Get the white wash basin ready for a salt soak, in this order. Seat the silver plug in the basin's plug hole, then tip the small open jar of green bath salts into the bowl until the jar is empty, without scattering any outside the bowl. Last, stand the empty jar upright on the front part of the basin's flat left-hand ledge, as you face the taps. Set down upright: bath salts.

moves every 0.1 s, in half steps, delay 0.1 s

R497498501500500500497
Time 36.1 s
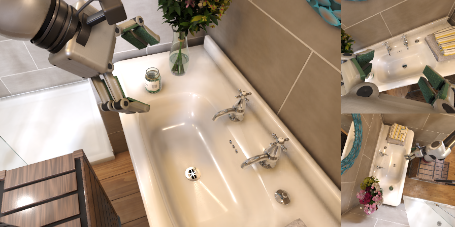C550 R489569327562573527488543411112

R503502499498502499500
R511510497497504498489
R527526498492506498500
R544542496488510497477
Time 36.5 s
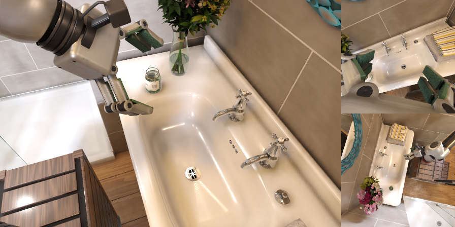C550 R491571327563573524486541410106

R564558494480512498500
R578570491478514498485
R588580490478514498500
R591584489478512498484
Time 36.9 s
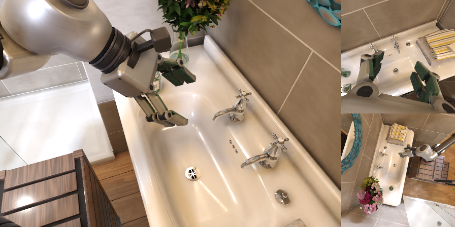C550 R509587325565576506477527406076

R592584490480510502500
R591582492484508504485
R590582491485506505500
R588584490486506503489
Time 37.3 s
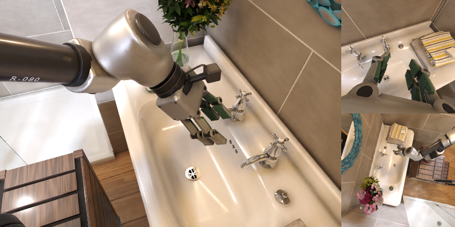C550 R529606323562578492471513405050

R588586490490504505500
R585590490491500507493
R580594487493498508500
R577596488495498509496
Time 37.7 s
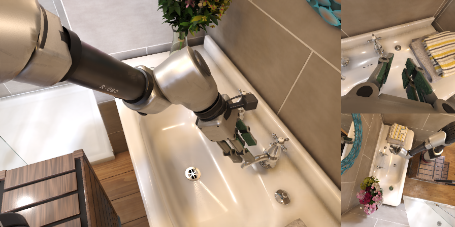C550 R545623321558580485469505405033

R571598487497498510500
R566602488498496511500
R557596487501496510500
R547582488502496508500
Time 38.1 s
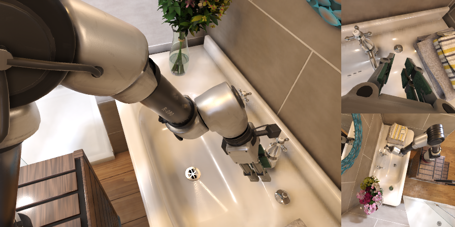C550 R562648318551585484470500405029

R533560492501496505500
R519538495501498503500
R508518498501500503500
hold
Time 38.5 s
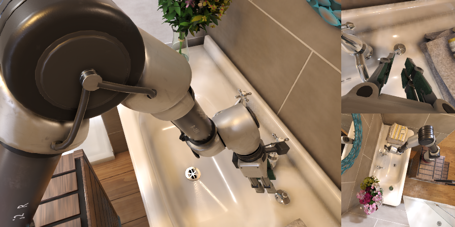C550 R567658316548587485471500404029

hold
hold
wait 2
R497494501
R497492501
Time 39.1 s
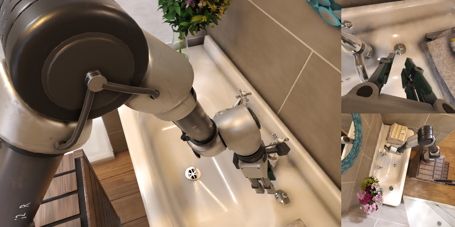C550 R567658316548587486471500404029

hold
hold
R500498500
R507500497
R515504495
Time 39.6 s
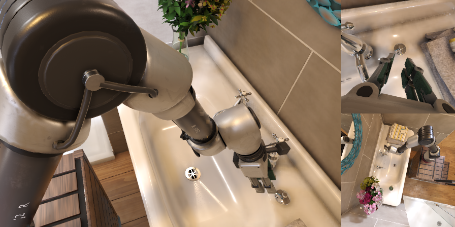C550 R567658316548587486471500404029

R531508491
R546514486
R552520483
R551520484
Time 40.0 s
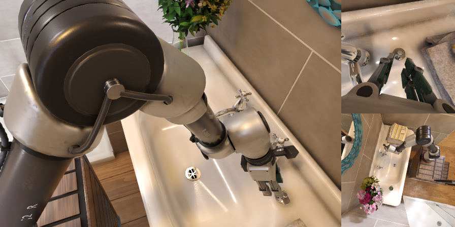C550 R574660315547587486471500404029

R547518484
R540516487
R531510491
R519506495
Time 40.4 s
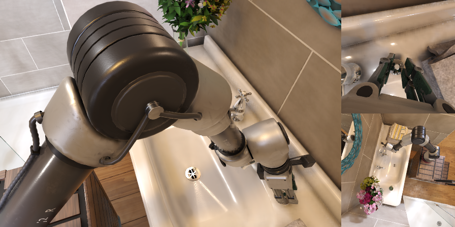C550 R585666311547587486471500404029

R508500498
hold
R500498500499500497497
R498498499501500498508
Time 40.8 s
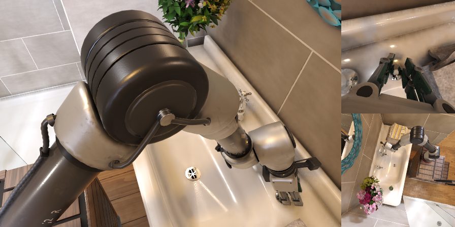C550 R587666311547587486471500404029

R498498499500500500500
hold
hold
hold
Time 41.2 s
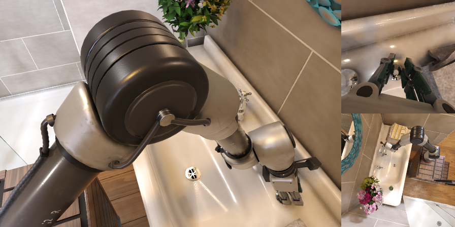C550 R587666311548587486471500404027

hold
R498502499
R500504500500500500490
R500504500500500500490
R498504499500500500490
hold
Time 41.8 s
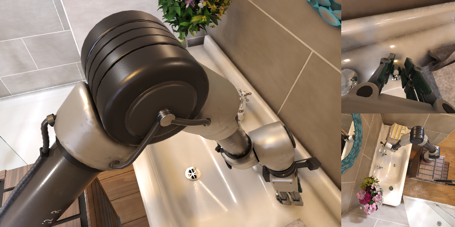C550 R587666311548587486472500404022

R500506500500500500490
R500506500500500500491
R500506500500500500491
R500506500501500498491
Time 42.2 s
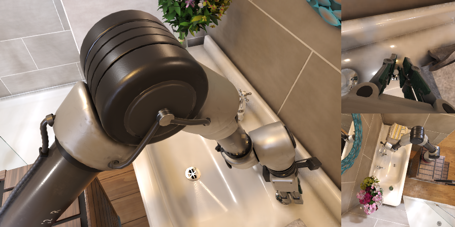C550 R587666311547587486472500404017

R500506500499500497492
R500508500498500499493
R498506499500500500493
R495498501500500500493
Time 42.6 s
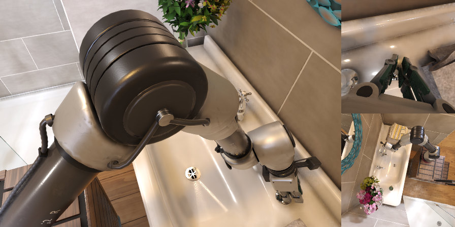C550 R587666311548587486472500404013

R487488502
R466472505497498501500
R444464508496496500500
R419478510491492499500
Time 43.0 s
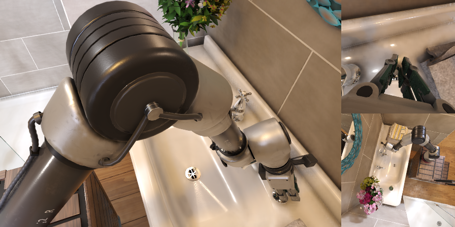C550 R581662312548586485473498404014

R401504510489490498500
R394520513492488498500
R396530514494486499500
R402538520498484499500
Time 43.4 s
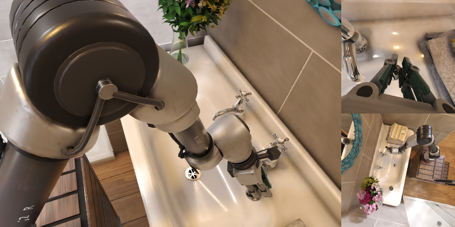C550 R560665314552584483481492402015

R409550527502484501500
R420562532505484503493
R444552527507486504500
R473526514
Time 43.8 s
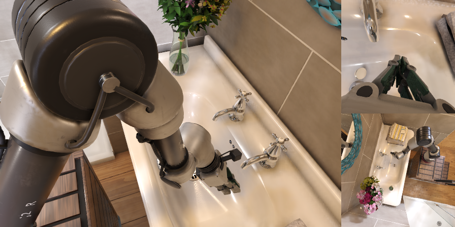C550 R544675320553584489491493401003

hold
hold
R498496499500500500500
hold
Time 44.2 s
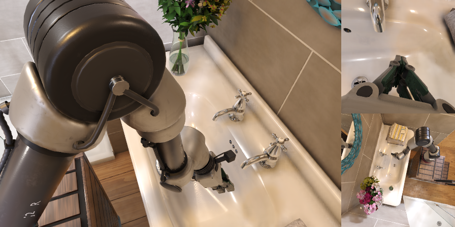C550 R543677321552585492493494400000

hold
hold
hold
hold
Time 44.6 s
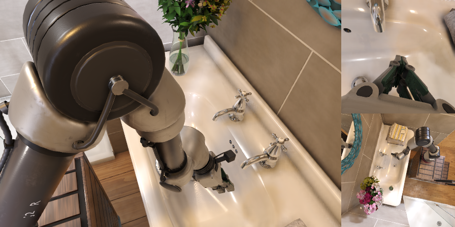C550 R543677321552585492493494400000

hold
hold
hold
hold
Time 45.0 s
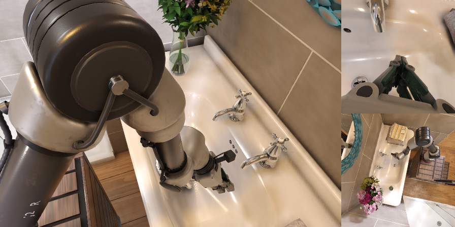C550 R543677321552585492493494400000

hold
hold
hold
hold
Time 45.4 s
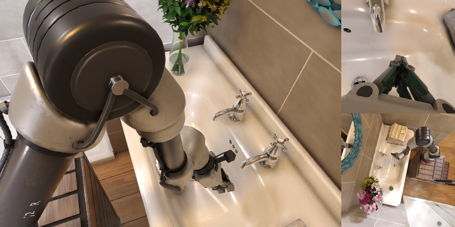C550 R543677321552585492493494400000

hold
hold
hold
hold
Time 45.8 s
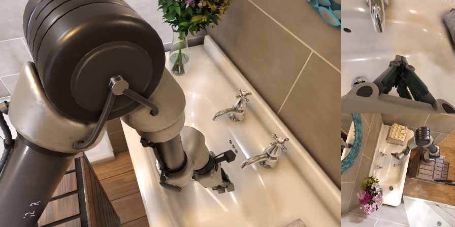C550 R543677321552585492493494400000

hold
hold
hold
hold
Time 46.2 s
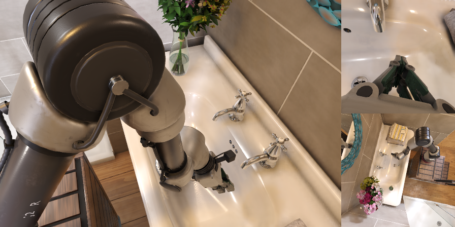C550 R543677321552585492493494400000

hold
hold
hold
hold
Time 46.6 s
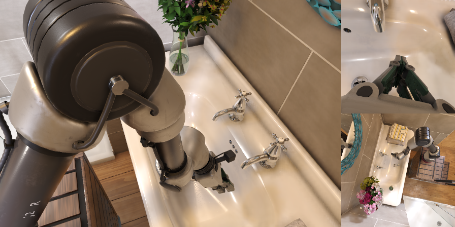C550 R543677321552585492493494400000

R495500501500496504500
R488504504500492512510
R480510507500484519508
R472516509502476527510
